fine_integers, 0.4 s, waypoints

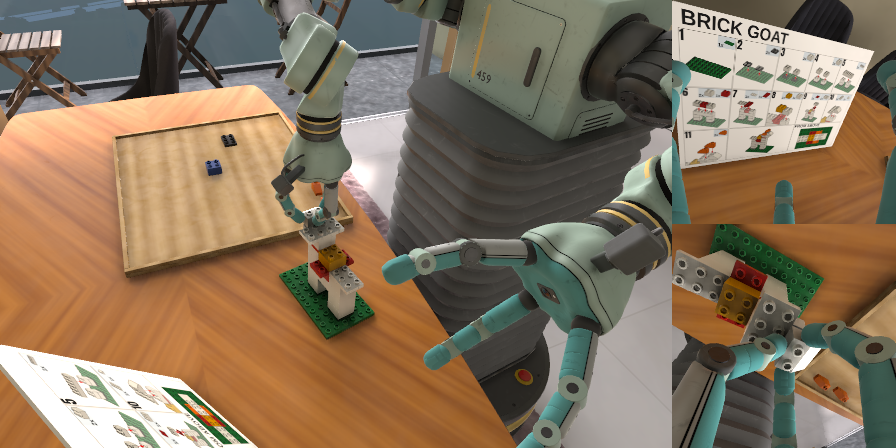R 476 39 899, 0 -3 -100, 7 -100 3, 21, tips 0 -6 145, 21 12 146, -22 13 146. L 538 398 1049, 92 -2 -39, 30 -57 76, 142, tips 0 82 147, 71 -41 147, -71 -41 147. Base. Camera 718 524 1345, -38 -66 -65, -88 47 4
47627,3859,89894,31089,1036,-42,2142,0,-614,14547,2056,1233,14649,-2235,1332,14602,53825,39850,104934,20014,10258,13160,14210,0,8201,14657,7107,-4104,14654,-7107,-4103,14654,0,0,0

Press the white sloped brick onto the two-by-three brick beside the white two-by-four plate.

47582,3869,89845,31083,1049,-68,654,0,-421,14472,1073,936,14242,-1241,1042,14317,53850,39859,104912,20021,10259,13156,14210,0,8201,14656,7110,-4105,14652,-7109,-4104,14653,3,17,3
